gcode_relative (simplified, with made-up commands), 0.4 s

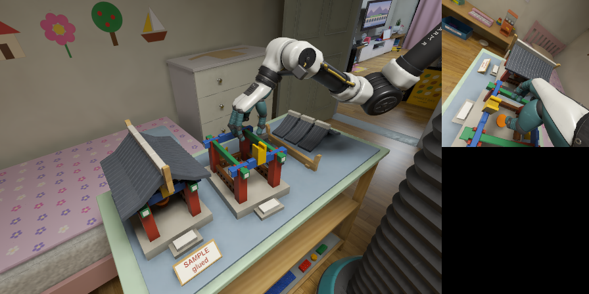R 502 -304 235, -1 5 -100, 99 16 0, 41, tips 15 19 124, 24 75 126, 6 75 126, -10 41 66, -21 40 59. Base. Camera 661 210 545, -12 -83 -55, -98 18 -7

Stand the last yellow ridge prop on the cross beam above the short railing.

G91 G1 X27.5 Y-82.6 Z-10.2 A3.5 B0.9 C-13.5 S41.0
M100 (little) -0.4 -1.1 0.8
